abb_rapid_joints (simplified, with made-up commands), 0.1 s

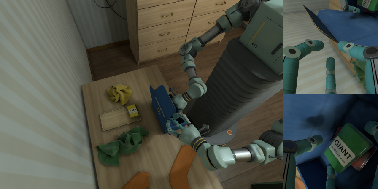R joints 47 13 -80 92 31 -98 -67, 582 -17 61, 74 -5 -67, -67 5 -74, 87, tips 0 -24 146, 62 36 147, -51 29 147. L joints 53 29 -37 64 133 -87 -19, 625 111 237, 13 -91 -40, -48 30 -83, 31, tips 0 23 146, 20 -11 147, -20 -12 146. Torso joints 441. Base. Camera 868 319 935, -19 -49 -85, -92 38 -1
T_ROB_R: MoveAbsJ [47.1,12.9,-80.0,91.7,30.7,-97.8,-67.3], v10, fine, tool0;
T_ROB_R: g_MoveTo 86.6;
T_ROB_R: Set_thumb [0.0,-24.4,146.5];
T_ROB_R: Set_index [61.9,35.5,146.8];
T_ROB_R: Set_middle [-50.5,29.0,146.9];
T_ROB_L: MoveAbsJ [52.5,28.7,-36.8,64.1,132.6,-86.8,-19.3], v10, fine, tool0;
T_ROB_L: g_MoveTo 30.7;
T_ROB_L: Set_thumb [0.0,23.2,146.3];
T_ROB_L: Set_index [20.5,-11.4,147.1];
T_ROB_L: Set_middle [-20.3,-11.8,146.3];
Set_torso [440.9];
Set_base [0.0,0.0,0.0];

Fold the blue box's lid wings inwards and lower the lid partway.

T_ROB_R: MoveAbsJ [46.9,13.1,-79.0,94.7,32.0,-101.6,-66.7], v150, fine, tool0;
T_ROB_R: g_MoveTo 86.3;
T_ROB_R: Set_thumb [0.0,-24.5,146.5];
T_ROB_R: Set_index [62.3,35.9,146.3];
T_ROB_R: Set_middle [-50.4,29.0,147.0];
T_ROB_L: MoveAbsJ [52.5,28.7,-36.8,64.2,132.6,-86.8,-19.3], v10, fine, tool0;
T_ROB_L: Set_index [20.3,-11.4,147.1];
T_ROB_L: Set_middle [-19.8,-11.4,146.2];
Set_base [0.2,-0.1,0.0];
